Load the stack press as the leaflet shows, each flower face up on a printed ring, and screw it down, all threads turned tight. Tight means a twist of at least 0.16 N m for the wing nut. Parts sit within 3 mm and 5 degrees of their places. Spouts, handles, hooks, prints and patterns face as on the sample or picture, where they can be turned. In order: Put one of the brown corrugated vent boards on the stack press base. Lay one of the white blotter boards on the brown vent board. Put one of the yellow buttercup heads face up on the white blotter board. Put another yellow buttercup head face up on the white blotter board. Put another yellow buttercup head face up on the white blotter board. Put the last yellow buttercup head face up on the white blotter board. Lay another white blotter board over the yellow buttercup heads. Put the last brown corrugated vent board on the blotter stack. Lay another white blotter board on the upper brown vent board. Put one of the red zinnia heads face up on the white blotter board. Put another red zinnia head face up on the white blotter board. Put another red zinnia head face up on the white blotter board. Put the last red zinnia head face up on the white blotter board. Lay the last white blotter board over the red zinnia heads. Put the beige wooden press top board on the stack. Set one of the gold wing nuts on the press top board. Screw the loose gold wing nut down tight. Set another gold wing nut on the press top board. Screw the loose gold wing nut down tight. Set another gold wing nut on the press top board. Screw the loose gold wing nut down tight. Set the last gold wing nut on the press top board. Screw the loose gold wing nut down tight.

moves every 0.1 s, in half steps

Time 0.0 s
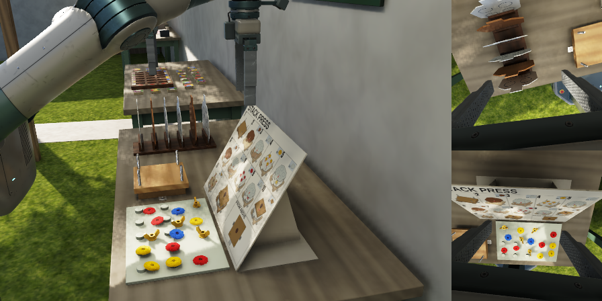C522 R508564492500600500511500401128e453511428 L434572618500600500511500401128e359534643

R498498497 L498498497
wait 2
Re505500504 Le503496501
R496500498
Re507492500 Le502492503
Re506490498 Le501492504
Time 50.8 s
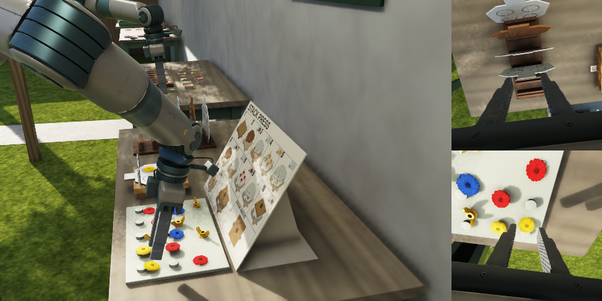C522 R456637444474596491522497403040e443518392 L439595632509600502521500402052e360515671

R488534496e504518514
R487536494
R488530496
R491522497500498500500
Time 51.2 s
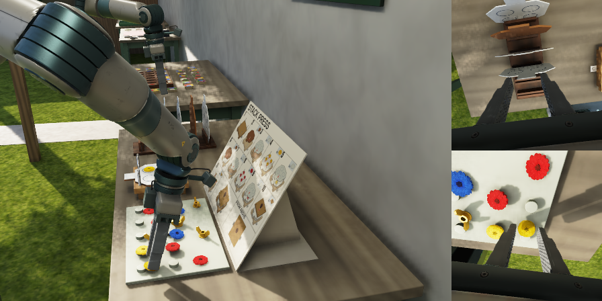C522 R454643444474596491522497403040e443521393 L440595632509600501521500402052e360515671

R494514499
hold
hold
hold
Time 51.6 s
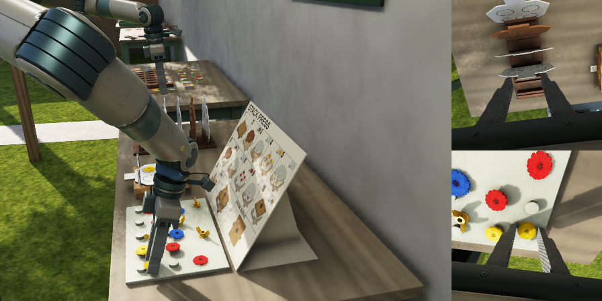C522 R454645444474596491523497403040e443522394 L440595632509600502521500402052e360515671

R499498498500500500497
R499498498500500500496
hold
R497498499500500500497
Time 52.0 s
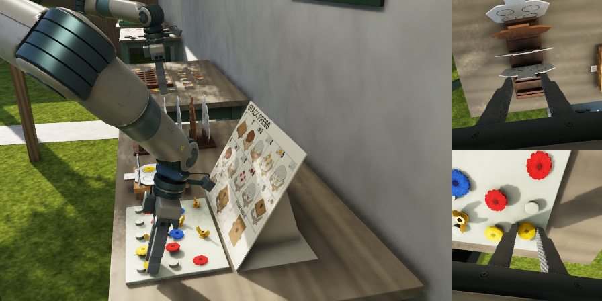C522 R454645444474596491523497403033e443522394 L439595632509600502521500402052e360515671

hold
R497498499500500500497
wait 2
R500492500500500500496
R503482501500500500509
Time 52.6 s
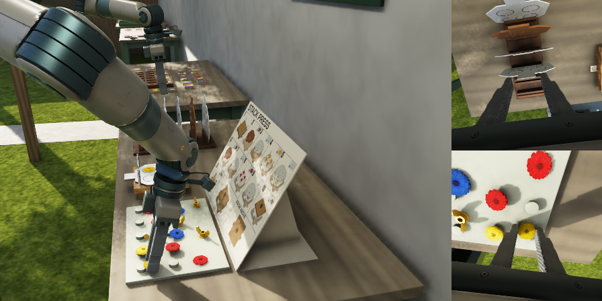C522 R454645444474596491523497403032e443522394 L439595632509600502521500402052e360515671

R505464511
R504448528502500499500
R502440557501500497500
R497446586502500496500e530478538
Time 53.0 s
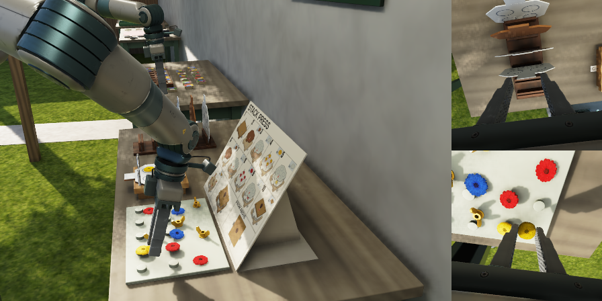C522 R455636450475596491523497403032e444519394 L439595632509600502521500402052e360515671

R497456610501500494500e541488562
R496466620503500493500e544498577
R495474626503500491500e542502580
R495478626503500491500
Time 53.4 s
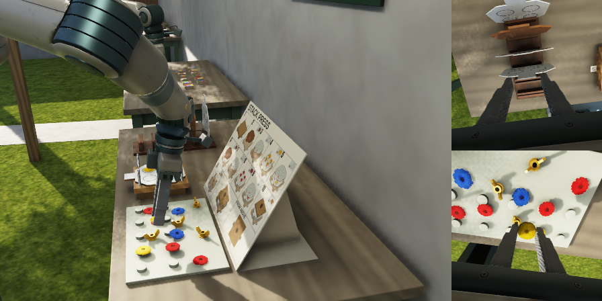C522 R454631471479598492523497403033e451517405 L440595632508600501521500402052e360515671

R494480624505502489500
R495480626505502489500
R493482627505500489500e530508595
R494482629505500489500e528506604
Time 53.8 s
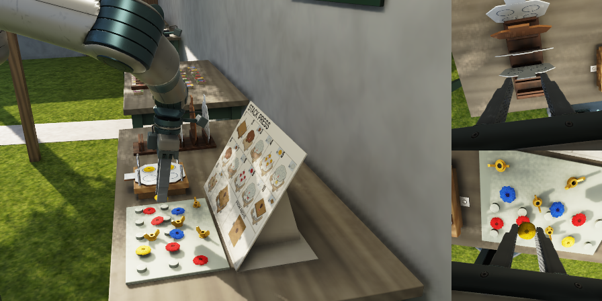C522 R454628493485599495522498403033e457519421 L439595632509600502521500402052e360515671

R496482628505500489500e525502606
R496482628505500489500
R496484628504500488500
R496486628506500487500
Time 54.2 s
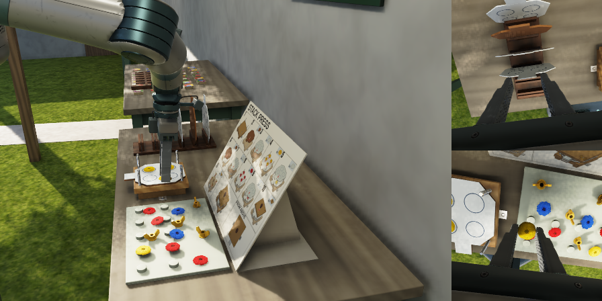C522 R453625516492600497522499403033e461519439 L439595632508600501521500402052e360515671

R497488625506500487500
R494490621507500488500e499508607
R496492606505500489500e496504599
R497494582
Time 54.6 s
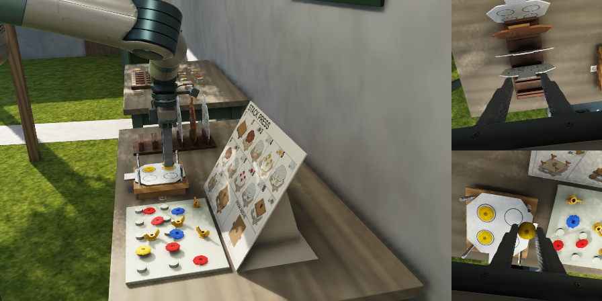C522 R453624536498600499522499402033e461521458 L439595632509600501521500402052e360515671

R497496550502500496500
R498496523
R499498506
R499498498502500499500
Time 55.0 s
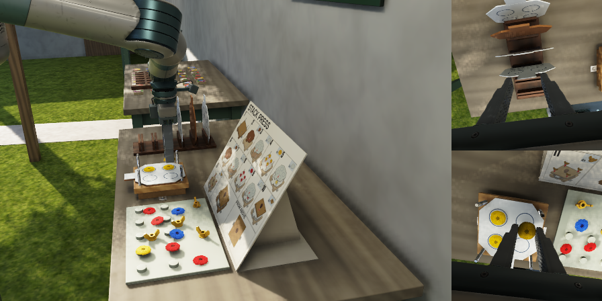C522 R453623541499600500522500402033e461521464 L439595632509600501521500402052e360515671

hold
hold
hold
hold
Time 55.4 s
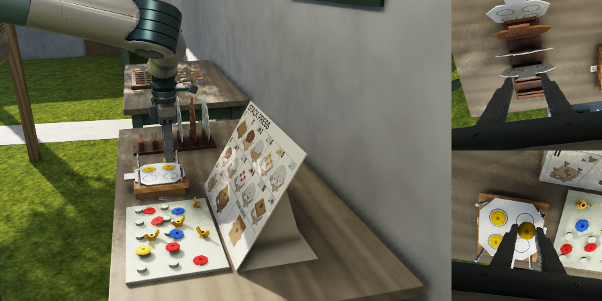C522 R453623542500600500522500402033e461521464 L439595632509600501521500402052e360515671

hold
R498498494
hold
hold
hold
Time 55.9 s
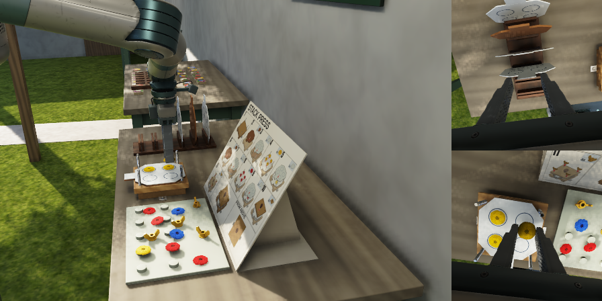C522 R453623541500600500522500402033e461521463 L439595632509600501521500402052e360515671

hold
R498508501
R498520504
R497540507
R497554507
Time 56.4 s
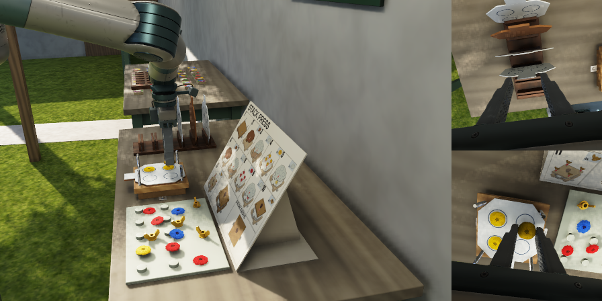C522 R453627542499600500522500402033e460524464 L439595632509600501521500402052e360515671

R498558504
R497550499
R499534498
R499520498e495510511
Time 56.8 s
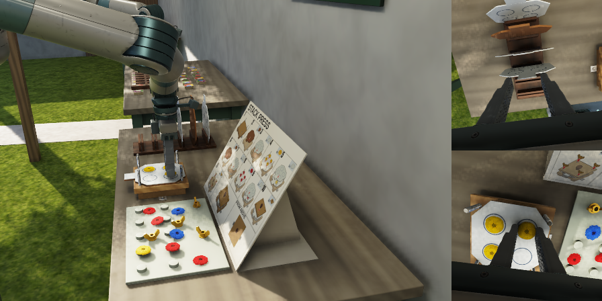C522 R453636542500600500522500402033e458530466 L439595632509600501521500402052e360515671

hold
R499500498500500500510
R498498497500500500507
hold
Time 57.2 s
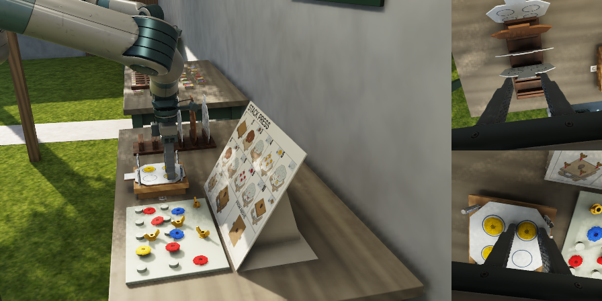C522 R453637543500600500522500402043e458530467 L439595632509600501521500402052e360515671

hold
R499496498
R499486498
R498474497
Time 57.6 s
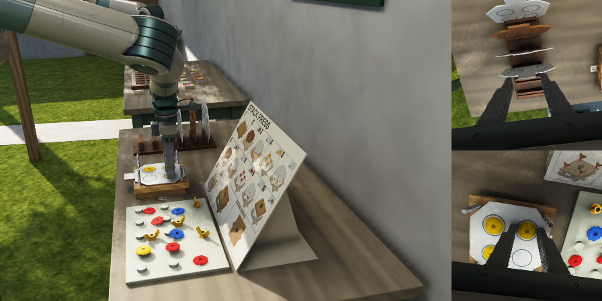C522 R453637543500600500522500403040e458530467 L439595632509600501521500402052e360515671

R499450491
R498434482
R498434458500502500500
R495450431e517458438
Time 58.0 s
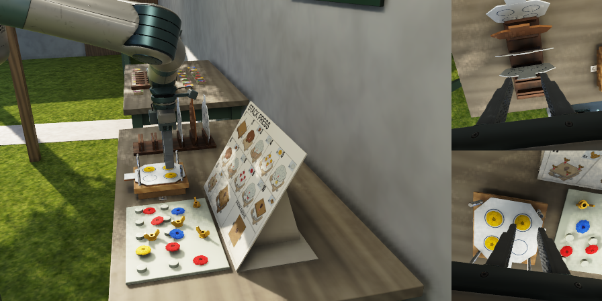C522 R453627540500600500522500402040e460524463 L439595632509600501521500402052e360515671

R493474403500504500500
R493492389500504500500
R491506381
R489512380498504501500
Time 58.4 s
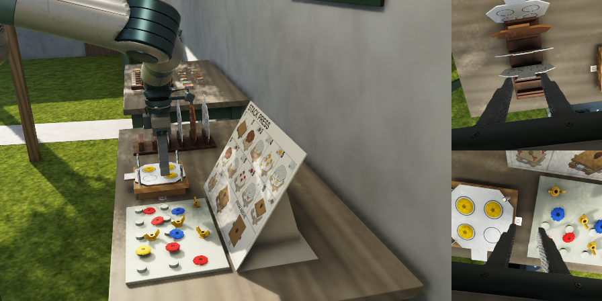C522 R452625520500600500520500402040e462520446 L439595632509600501521500402052e360515671

R488516378498506501500e488500395
R488518378500506500500e483496396
R488518378500506500500
R488518378500506500500
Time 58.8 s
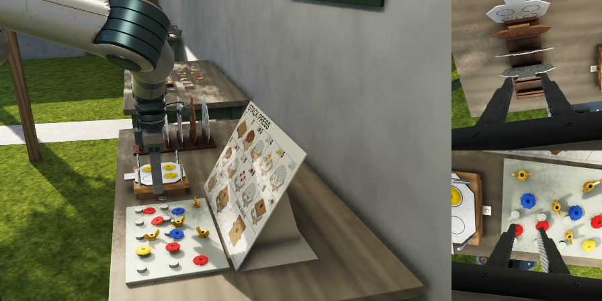C522 R450628499500600500516500401040e459520427 L439595632509600501521500402052e360515671

R489520375498506501500
R488520378500508500500e462498396
R488520378500508500500e458492398
R488518378500506500500e453492401
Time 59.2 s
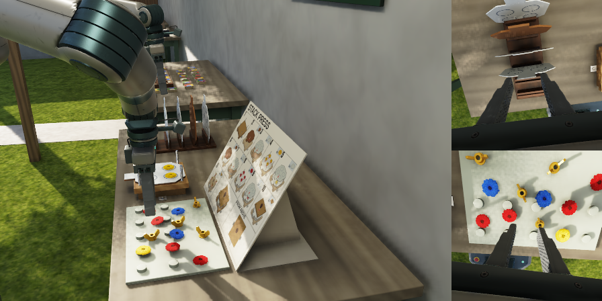C522 R449631481500600500512500401040e452519408 L439595632509600501521500402052e359515671

R491518381500506500500e451490405
R491516389500506500500e451490415
R491514410
R493508435498504501500
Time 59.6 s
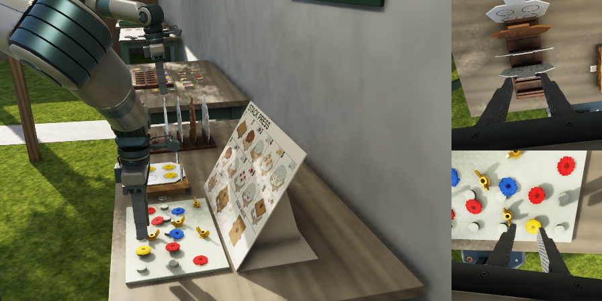C522 R447634461500600501509501400040e443517392 L439595632509600501521500402052e360515671

R496504465
hold
hold
hold
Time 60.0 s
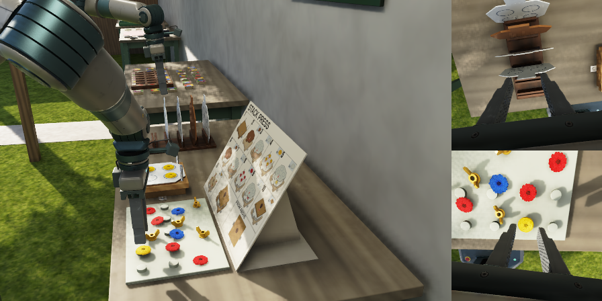C522 R447635457500600500508500400040e441517389 L440595632508600501521500402052e360515671

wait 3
R497500499
hold
hold
R498506501
R497516499
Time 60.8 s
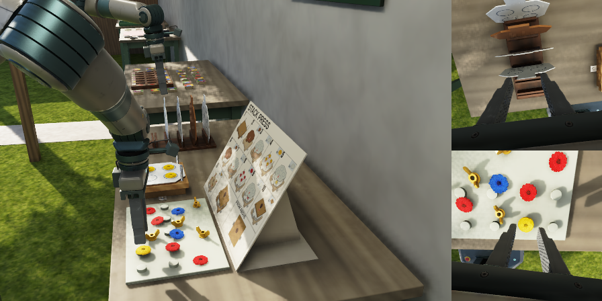C522 R447635457500600500508500400040e441517389 L439595632509600501521500402052e360515671

R497528499
R496536501
R497538502
R498532501
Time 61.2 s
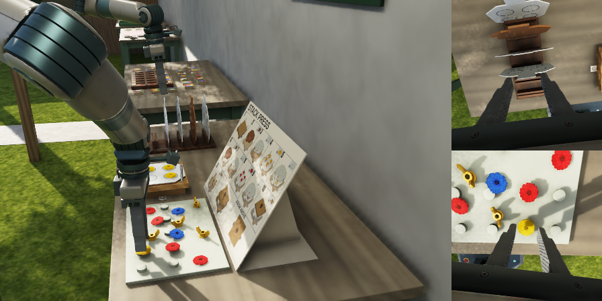C522 R446640457499600500508500400040e441521391 L439595632509600502521500402052e360515671

R497522499
R499514498
hold
hold
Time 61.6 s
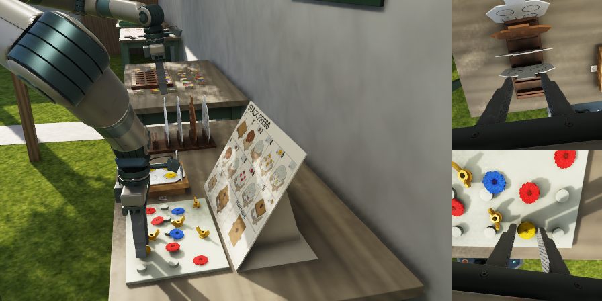C522 R446644457499600500508500400040e441523392 L439595632509600501521500402052e360515671

hold
R499498498502500499497
R497498499502500499496
hold
